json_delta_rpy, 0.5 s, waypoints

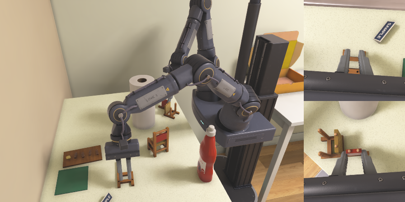R 359 -18 49, 41 40 -82, 70 -71 0, 28. L 613 429 49, 1 38 -93, 100 -4 0, 18. Base. Camera 615 977 686, -15 -83 -53, -98 19 -2

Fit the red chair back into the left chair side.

{"right": {"position": {"x": -0.7, "y": -0.7, "z": -13.5}, "rotation": {"roll": -1.3, "pitch": 1.5, "yaw": 0.0}, "grip": 0.00}, "left": {"position": {"x": 0.4, "y": 0.2, "z": -0.4}}, "base": {"forward": 0.0, "left": 0.1, "turn_left": 0.0}}
